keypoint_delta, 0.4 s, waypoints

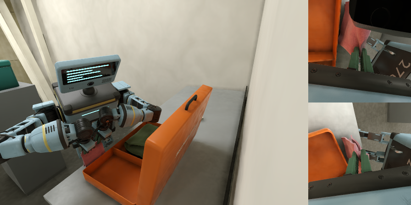R -417 535 656, -34 88 33, -76 -46 46, 8. L -372 534 738, -45 88 16, -75 -47 47, 7. Base. Camera 678, -3 39 92, 100 7 0

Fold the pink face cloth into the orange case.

R500500500496498502503502498 L500500500503502498496498502 B500500500
